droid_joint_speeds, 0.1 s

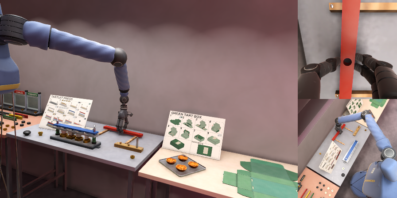R joints 78 54 -114 70 -55 4 -58, 774 -614 835, 0 0 -100, -97 22 0, 32, tips 0 -27 176, 15 27 178, -15 27 178. Torso joints 925. Base. Camera -900 -1172 1419, 96 20 -17, 22 -97 7

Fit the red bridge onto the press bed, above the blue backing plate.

[0.08, 0.07, 0.02, 0.11, -0.08, -0.03, 0.02, 0.89, 0.000, 0.000, 0.000, 0.000, 0.000, 0.000, 0.000, 0.000, 0.000, 0.003, 0.000, 0.000, 0.00]
